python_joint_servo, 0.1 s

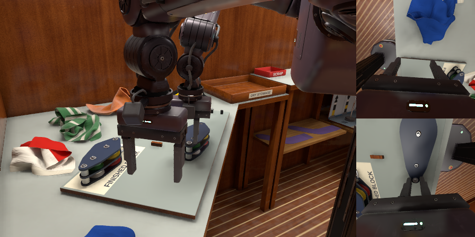R joints 105 -4 -117 95 -61 12 91, 388 72 82, 0 0 -100, -99 -14 0, 22. L joints 123 76 -126 120 -82 4 42, 385 347 146, 0 0 -100, 100 1 0, 79. Torso joints 730. Base. Camera 223 736 416, 27 -89 -37, -96 -29 0
right.servo_j([1.826, -0.070, -2.040, 1.663, -1.062, 0.210, 1.586])
right.gripper.move(0.022)
left.servo_j([2.138, 1.328, -2.202, 2.093, -1.435, 0.070, 0.737])
left.gripper.move(0.079)
torso.move(0.730)
base.move(0.000, 0.000, 0.000)

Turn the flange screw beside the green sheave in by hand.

right.servo_j([1.890, -0.102, -2.106, 1.682, -0.971, 0.252, 1.128])
left.servo_j([2.136, 1.328, -2.204, 2.093, -1.431, 0.068, 0.737])
torso.move(0.731)
